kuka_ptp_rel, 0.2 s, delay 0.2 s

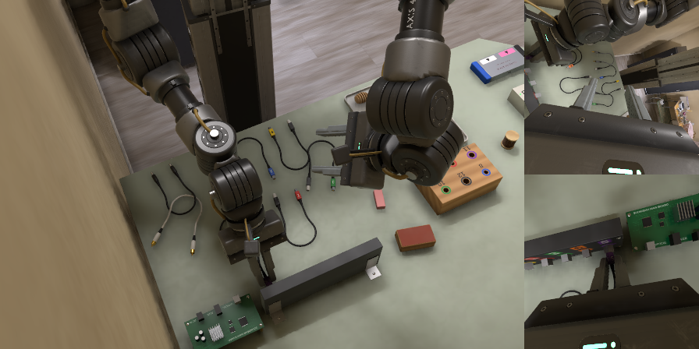R joints 19 -5 -18 65 9 -56 3, 607 -116 43, 48 6 -88, 13 -99 0, 12. L joints 83 -7 -134 35 -59 79 36, 520 21 270, -62 -45 -64, -78 39 48, 50. Torso joints 945. Camera 989 -182 998, -53 11 -84, 29 96 -6

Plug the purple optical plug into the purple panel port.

R: PTP_REL {A1 -1.07, A2 0.31, A3 -0.27, A4 1.85, A5 0.28, A6 -0.63, A7 -0.13}
R: GRIP(0.4)
L: PTP_REL {A1 0.21, A2 0.37, A3 1.12, A4 0.85, A5 -1.19, A6 -1.14, A7 -0.73}
